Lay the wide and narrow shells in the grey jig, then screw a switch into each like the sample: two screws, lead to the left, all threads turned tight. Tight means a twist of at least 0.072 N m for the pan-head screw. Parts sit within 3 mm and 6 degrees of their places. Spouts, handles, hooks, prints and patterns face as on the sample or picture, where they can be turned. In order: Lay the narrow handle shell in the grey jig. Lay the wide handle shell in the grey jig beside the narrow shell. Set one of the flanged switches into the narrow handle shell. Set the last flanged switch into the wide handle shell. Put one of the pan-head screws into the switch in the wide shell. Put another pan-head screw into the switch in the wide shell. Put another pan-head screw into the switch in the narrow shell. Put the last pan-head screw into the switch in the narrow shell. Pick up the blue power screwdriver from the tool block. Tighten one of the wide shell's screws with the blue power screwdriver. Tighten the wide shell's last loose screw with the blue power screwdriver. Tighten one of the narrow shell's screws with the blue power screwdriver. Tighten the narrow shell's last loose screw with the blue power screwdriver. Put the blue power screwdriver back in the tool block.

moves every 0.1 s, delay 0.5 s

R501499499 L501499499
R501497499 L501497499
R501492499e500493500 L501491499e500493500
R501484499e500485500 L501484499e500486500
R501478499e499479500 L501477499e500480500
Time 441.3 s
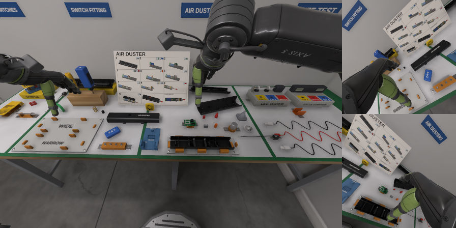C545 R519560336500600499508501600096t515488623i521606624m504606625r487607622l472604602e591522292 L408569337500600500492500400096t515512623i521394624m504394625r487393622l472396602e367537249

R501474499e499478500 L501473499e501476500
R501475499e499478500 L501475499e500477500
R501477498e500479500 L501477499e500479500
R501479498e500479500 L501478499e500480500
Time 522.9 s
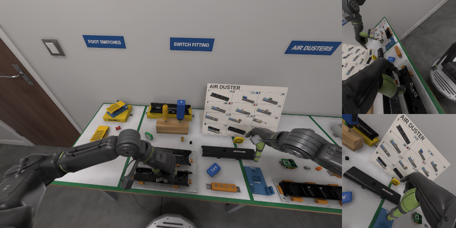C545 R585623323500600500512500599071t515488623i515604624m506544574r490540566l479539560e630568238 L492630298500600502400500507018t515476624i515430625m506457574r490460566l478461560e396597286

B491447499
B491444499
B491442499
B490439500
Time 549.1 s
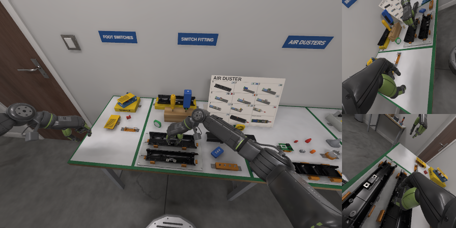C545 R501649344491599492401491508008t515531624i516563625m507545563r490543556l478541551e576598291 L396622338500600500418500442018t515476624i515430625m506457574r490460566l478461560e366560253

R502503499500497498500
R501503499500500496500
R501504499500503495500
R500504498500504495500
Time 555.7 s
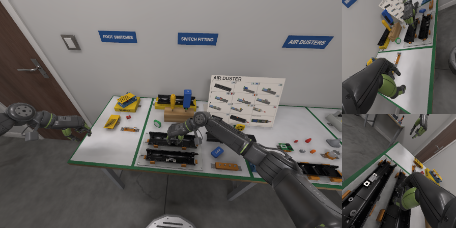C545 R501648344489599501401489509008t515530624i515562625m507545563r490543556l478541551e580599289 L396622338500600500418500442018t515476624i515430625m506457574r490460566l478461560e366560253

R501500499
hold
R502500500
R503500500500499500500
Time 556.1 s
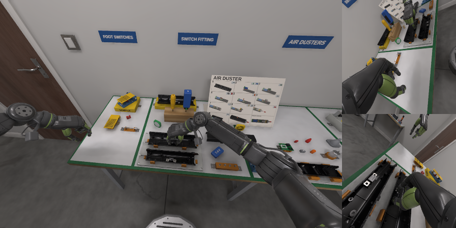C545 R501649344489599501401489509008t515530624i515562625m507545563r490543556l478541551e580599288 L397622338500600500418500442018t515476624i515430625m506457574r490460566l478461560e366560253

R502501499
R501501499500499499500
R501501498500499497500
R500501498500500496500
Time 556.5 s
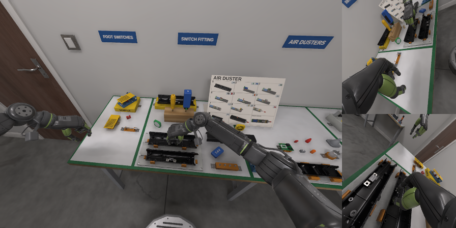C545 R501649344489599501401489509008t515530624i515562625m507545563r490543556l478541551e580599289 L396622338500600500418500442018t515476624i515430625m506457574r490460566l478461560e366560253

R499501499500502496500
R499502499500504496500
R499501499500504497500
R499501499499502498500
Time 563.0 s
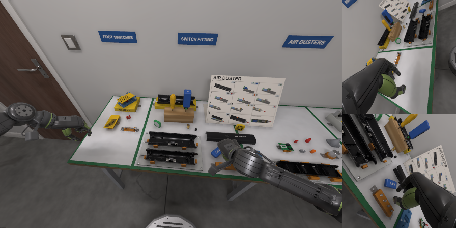C545 R560639320530595508480498598005t515532624i516561625m506543574r490540566l479539559e618593252 L396622338500600500418500442018t515476624i515430625m506457574r490460566l478461560e366561254

R500510499
R500503499
hold
hold
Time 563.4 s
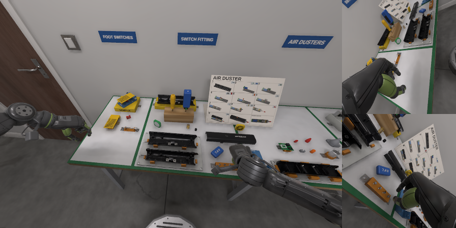C545 R572641315536593504504494600005t515532624i516561625m506543574r490540566l479539559e620593247 L396622338500600500418500442018t515476624i515430625m506457574r490460566l478461560e366561254

R500505501
R500511502
R500512500
R500510499
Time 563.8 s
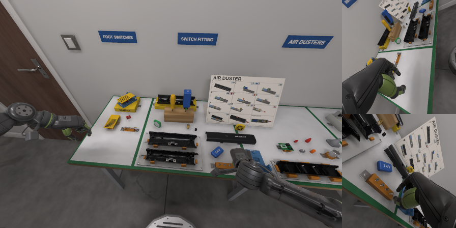C545 R575646314538593503509493599005t515532624i516561625m506543574r490540566l479539559e619595246 L396622338500600500418500442018t515476624i515430625m506457574r490460566l478461560e366561254

R501506499
hold
hold
Rt500504500i500495500
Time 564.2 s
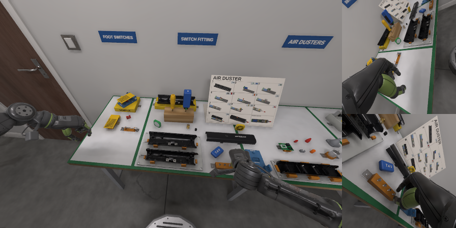C545 R575649314538592503509493599005t515532624i516561625m506543574r490540566l479539559e618596246 L396622338500600500418500442018t515476624i515430625m506457574r490460566l478461560e366561254

hold
R500500499t500501500i500498500
Rt501502499i501497498m500500498r500500498l500501499
Rm500500497l500501498
Rm500500497r500500497
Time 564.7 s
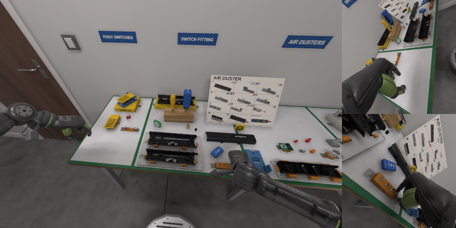C545 R575652314538592503509493599005t515532624i516561625m506543574r490540566l479539559e618597246 L396622338500600500418500442018t515476624i515430625m506457574r490460566l478461560e366561254

Rm500500498l500500498
hold
Rm500500499r500501499
hold
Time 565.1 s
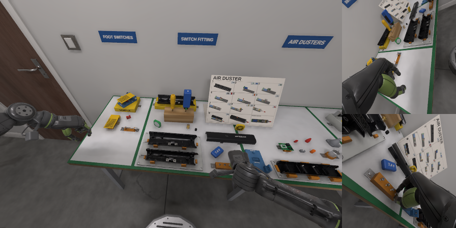C545 R574652314538592503509493599002t514535624i516559626m506543574r490540566l479539559e618597246 L396622338500600500418500442018t515476624i515430625m506457574r490460566l478461560e366561254

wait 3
R501499499
hold
hold
R500495499
R500491499
R501488499i500498500
R501486499e503493504
R499479500
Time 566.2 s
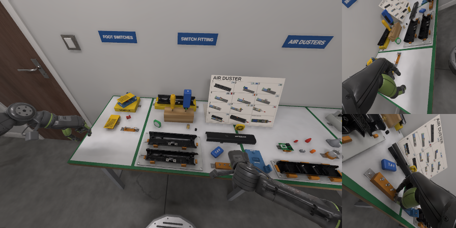C545 R574652314538593503509493599002t514535624i516560625m507544570r490541562l478540556e618597245 L396622338500600500418500442018t515476624i515430625m506457574r490460566l478461560e366561254

R494475502499500500500
R479481509498500500500
R465490517497501500500
R457497520496501500500
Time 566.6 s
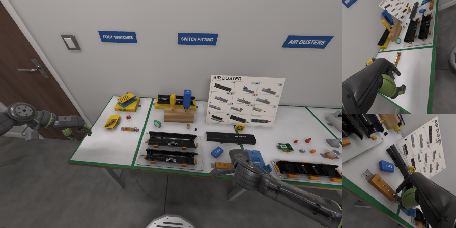C545 R574648314538593503509493599000t515536624i516557625m507544570r490541562l478539556e618596246 L396622338500600500418500442018t515476624i515430625m506457574r490460566l478461560e366561254

R454499521496500500500e458520541
R454499521497500501500t500501500
R454499521497500501500
R455499521497500501500
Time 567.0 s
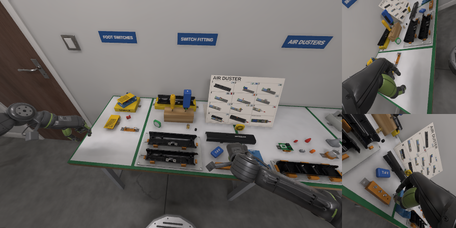C545 R568640317538593502509495599000t515536624i516557625m507544570r490541562l478539556e616597252 L396622338500600500418500442018t515476624i515430625m506457574r490460566l478461560e366561254

R455499521497499501500
R455499521496500500500
R455499521496500500500e453495526
R455499520497500501500e455492523
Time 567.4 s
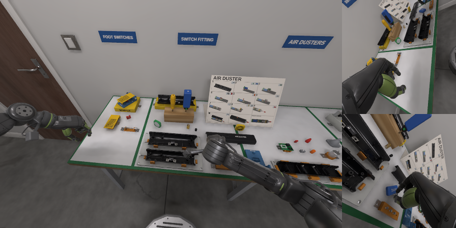C545 R548640326537593496510500600000t515535624i516557625m507544570r490541562l478540556e598606268 L396622338500600500418500442018t515476624i515430625m506457574r490460566l478461560e366561254

R456499520497500501500
R461500518497499501500
R468501515
R481508508500500501500
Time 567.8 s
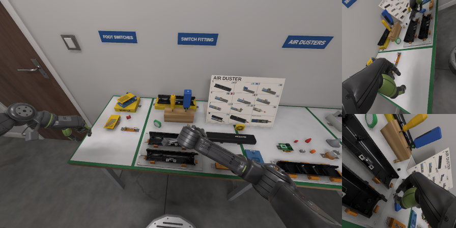C545 R528640336537592490510507599000t515535624i516557625m507544570r490541562l478539556e578609281 L396622338500600500418500442018t515476624i515430625m506457574r490460566l478461560e366561254

R493513503
R500509500
hold
R501499499500500500500
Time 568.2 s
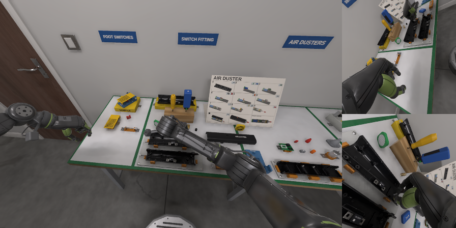C545 R509640345537592486509512599000t515535624i516557625m507544570r490541562l478539556e558605290 L397622338500600500418500442018t515476624i515430625m506457574r490460566l478461560e367560253

R501499499
R501499499
R500502497
R499505496t499501500
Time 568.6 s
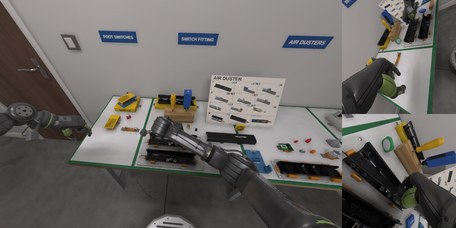C545 R506644347537592485509512599000t515535624i516557625m507544570r490541562l478539556e553604290 L397622338500600500418500442018t515476624i515430625m506457574r490460566l478461560e367560253

R499505497
R500504498
Rt500502500i500498500
R501500499
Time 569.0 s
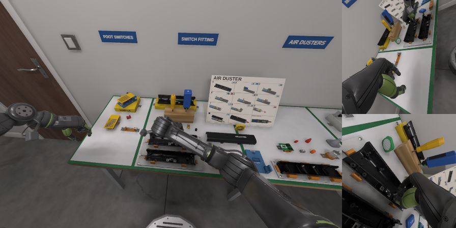C545 R506644346537592485509512599000t515535624i516557625m507544570r490541562l478539556e553604290 L397622338500600500418500442018t515476624i515430625m506457574r490460566l478461560e367560253

hold
Rt501503499i501497499
hold
R501500498i500497499
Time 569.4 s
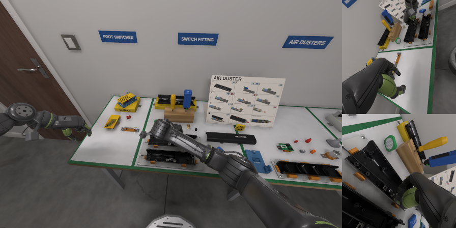C545 R505647346537592485509512599000t514535624i516557625m507544570r490541562l478540556e552605290 L397622338500600500418500442018t515476624i515430625m506457574r490460566l478461560e367560254

hold
R501501499
R501502499
R501502499
